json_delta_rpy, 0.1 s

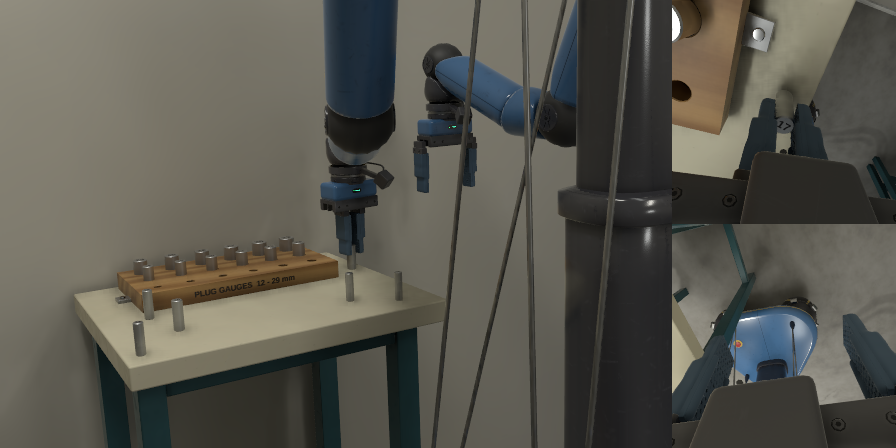R 526 -182 140, 0 0 -100, 0 -100 0, 94. L 538 20 42, 0 0 -100, 15 -99 0, 16. Base. Camera -715 649 358, 89 -42 -19, -44 -90 -5

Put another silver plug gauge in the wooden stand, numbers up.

{"left": {"position": {"x": -0.4, "y": 4.8, "z": 9.2}, "rotation": {"roll": 0.0, "pitch": 0.0, "yaw": 0.8}, "grip": 0.00}}
